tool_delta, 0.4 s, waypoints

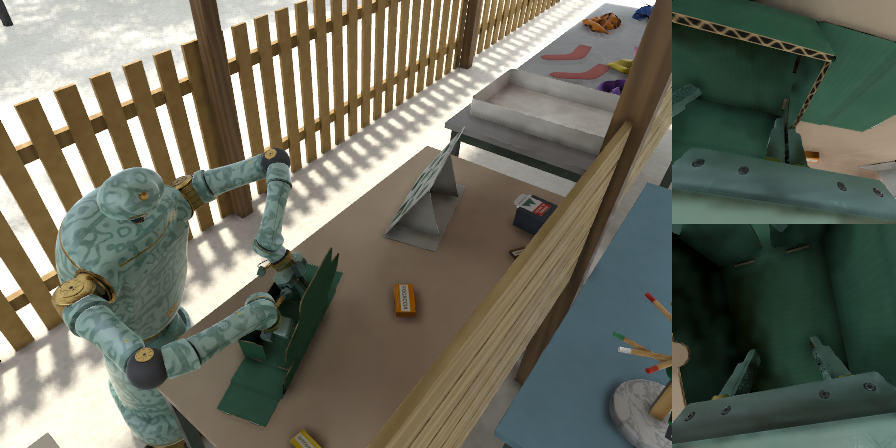R -190 1155 875, 12 93 35, 94 0 -34, 70. L -115 1121 998, 51 83 -20, 36 0 93, 2. Base. Camera 1178, -2 65 76, 100 3 0

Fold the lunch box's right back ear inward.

R491508446492502483431 L508500514501503500498 B500500500
